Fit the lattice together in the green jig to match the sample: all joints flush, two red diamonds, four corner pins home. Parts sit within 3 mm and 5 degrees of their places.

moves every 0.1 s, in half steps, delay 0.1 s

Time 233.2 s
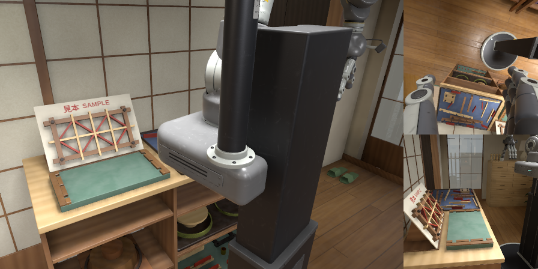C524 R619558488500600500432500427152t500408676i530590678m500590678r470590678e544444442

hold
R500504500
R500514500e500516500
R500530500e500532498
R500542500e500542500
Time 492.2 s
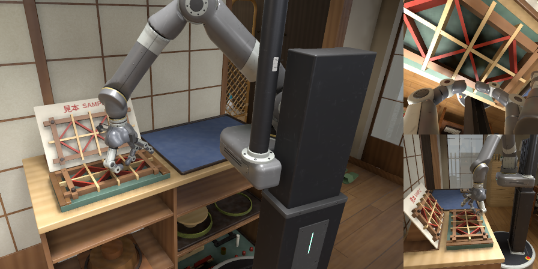C524 R434637482501600506547494588016t500479658i530624657m500519660r470624657e500497466

R595500578500510500500
R595498578500510500500
R593498579500510498500
R593500579500510498500
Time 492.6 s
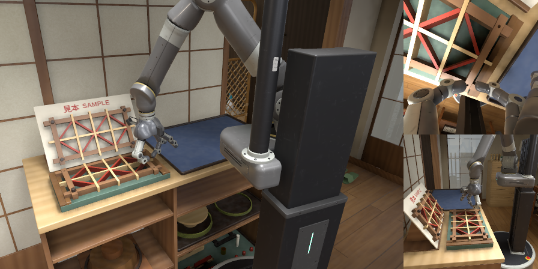C524 R458637501501600505554495584016t500479658i530624657m500519660r470624657e510489475

R593500579500510498500
R595500578500512498500
R595500578500514500500e538484546
R595500578500514500500e540486548
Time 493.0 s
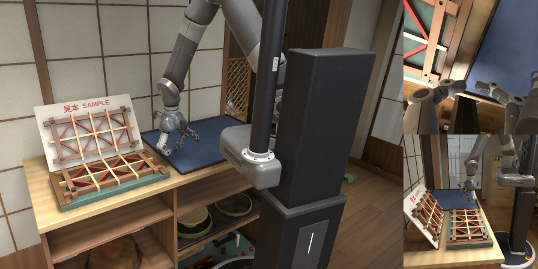C524 R479637519502600504561496579016t500479658i530624657m500519660r470624657e518484484

R593498579500514498500e537490545
R593500579501514498500
R593500579502512500500
R595500578500512500500
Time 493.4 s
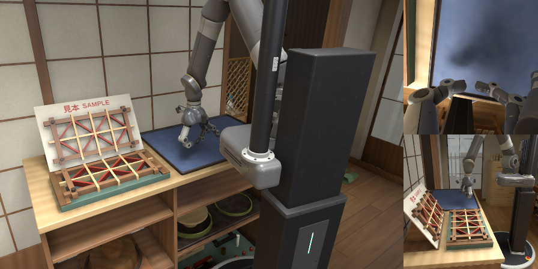C524 R500637536502600504569496573016t500479658i530624657m500519660r470624657e527482495

R595500578500512498500
R593500579500510498500
R593500579500510500500
R595500578500510500500
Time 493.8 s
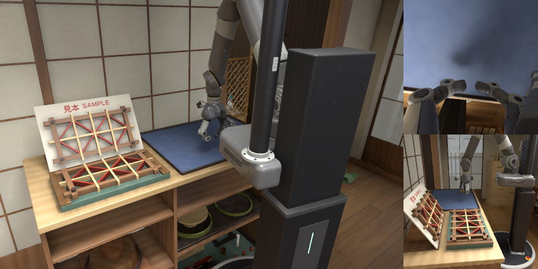C524 R521637553503600503574496567016t500479658i530624657m500519660r470624657e536482505

R595498578500508500500
R594498576501508498500
R595500578501508498500
R593500579500506500500
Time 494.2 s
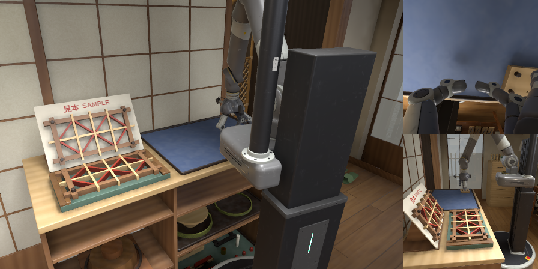C524 R542637570503600502579496562016t500479658i530624657m500519660r470624657e545484515

R593500579500506500500
R595500578
R592500577502504500500
R582500569
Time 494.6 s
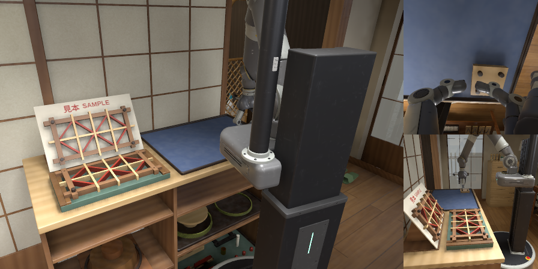C524 R561637586503600502581497559016t500479658i530624657m500519660r470624657e554488526

R569504557
R549510540502502500500
R528516524
R513510511
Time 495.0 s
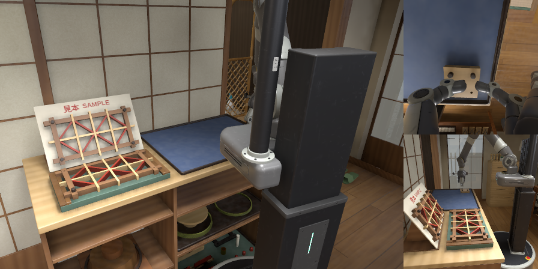C524 R577639599502600502582497557016t500479658i530624657m500519660r470624657e561494534

hold
hold
hold
hold
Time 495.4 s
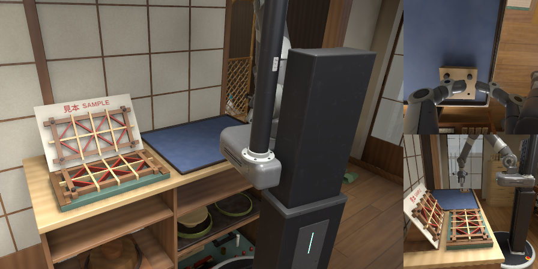C524 R578640600503600502582497557016t500479658i530624657m500519660r470624657e562495536

R500514500
R500526500
R500530500
R500528500
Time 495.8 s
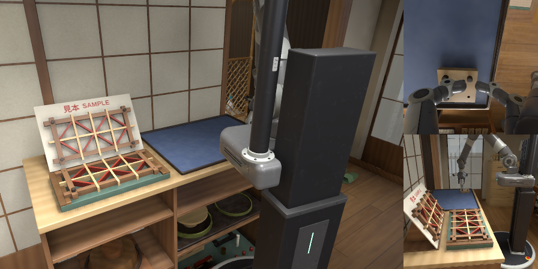C524 R578643600503600502582496557016t500479658i530624657m500519660r470624657e562497537

R500520498
R500512498
hold
hold
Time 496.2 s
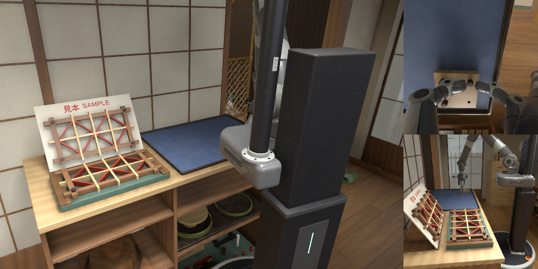C524 R578647599503600502582496557016t500479658i530624657m500519660r470624657e562499540

hold
Rt500505500m500495500
hold
Rt500505500m500494500
Rt500504500m500494500
Rt500503500m500494500
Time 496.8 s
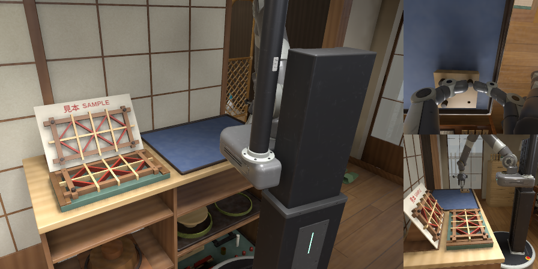C524 R578647599503600503582496557009t500483658i530624657m500515660r470624657e562499540

Rt500500499i500499501m500497498r500499501
Rt500502498i500496504m500495496r500497503
Rt500502497i500494505r500495504
Rt500505498i500492506m500494497r500493506
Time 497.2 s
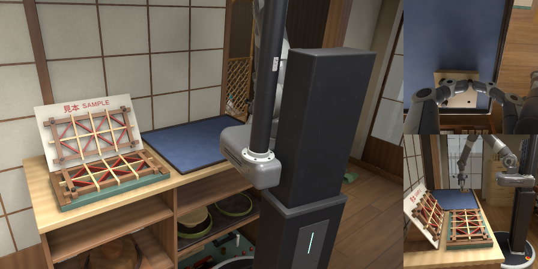C524 R578647599503600503582496557006t500483658i530623658m500513660r470623658e562499540

Rt500505498i500492506m500493497r500492506
Rt500505497i500492506m500492496r500492506
Rt500506497i500492505m500491496r500492505
Ri500492505r500492505
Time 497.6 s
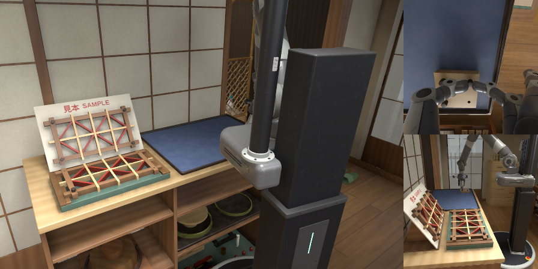C524 R578647599503600502582496557006t500484658i530615664m500513660r470616664e562499540

R502494500i500492505r500492505
R500480500i500492505r500492505
R498456499i500492505m500491495r500492504
R493434496500496500500i500492504r500492504e501462461
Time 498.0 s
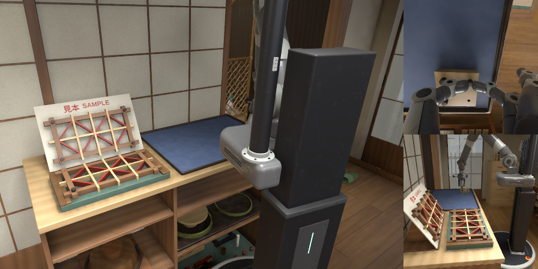C524 R578645600503600503582496557006t500484658i530604672m500513661r470605671e562498539

R478432487498486500500r500493504e499458453
R457446473498474499500e491462453
R431468461498460499500
R412488449498446500500i500498501r500498501
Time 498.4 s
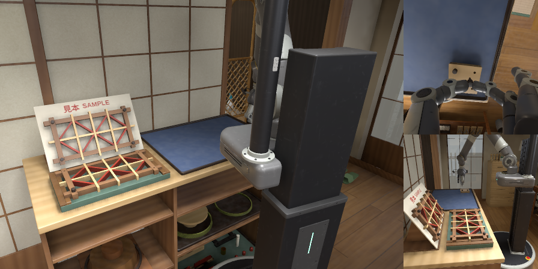C524 R573632596503600503575496566006t500484658i530596676m500513661r470597675e561489529

R402498441500436500500
R397500438500430500500
R392500437498428500500
R395500439498426500500
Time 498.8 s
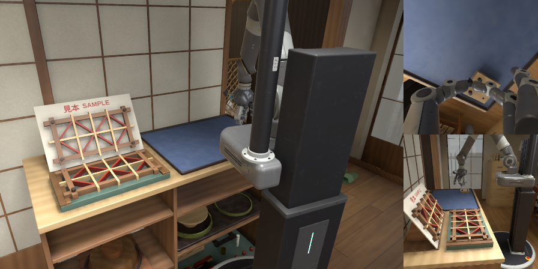C524 R551630584501600504537496593006t500484658i530595676m500513661r470595676e557484520

R397502438498426500500
R394500437498426500500
R394500437498426500500
R395500439498428500500
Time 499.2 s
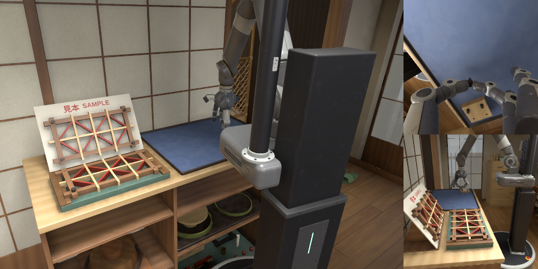C524 R528630570500600503480497598006t500484658i530595676m500513661r470595676e552481515

R395500439500428500500
R397500438500426502500
R397500438498426500500
R395500441498426500500
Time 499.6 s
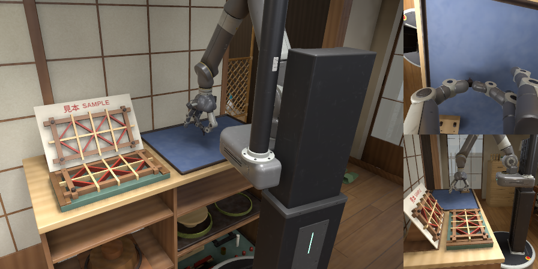C524 R504630557498600503430497571006t500484658i530595676m500513661r470595676e546482512

R393500439498426500500
R394500437498428500500
R397500438500428502500
R395500441500426502500
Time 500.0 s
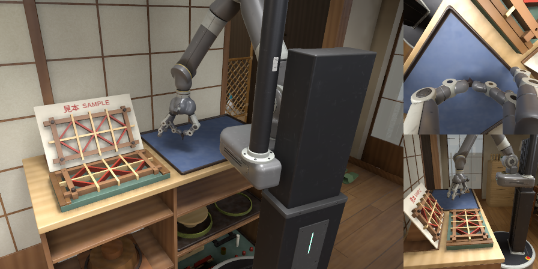C524 R484630545498600501404498528006t500484658i530595676m500513661r470595676e538485513

R395500439498428500500
R395500439498434500500
R395500439500442502500
R394500437500454502500
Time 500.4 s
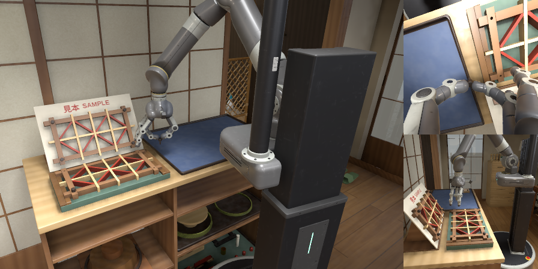C524 R457630530498600499406498467006t500484658i530595676m500513661r470595676e527491516

R394500437500468502500
R395500439500482502500
R395500439
R395500439
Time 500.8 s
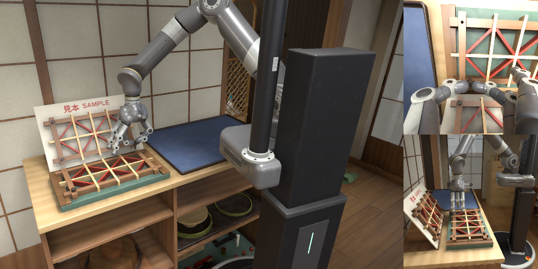C524 R434630516498600499418498443006t500484658i530595676m500513661r470595676e513500514

R397500438
R397500438
R394500437
R395500439
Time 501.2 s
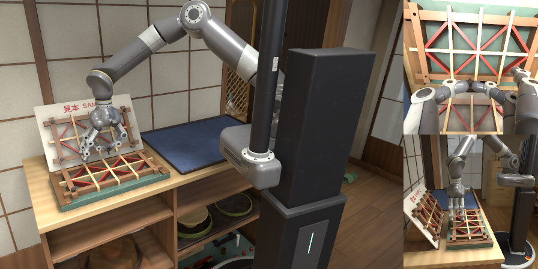C524 R410630503498600499418498443006t500484658i530595676m500513661r470595676e497512506

R400500442500498502500
R411500447
R421502453
R433506462
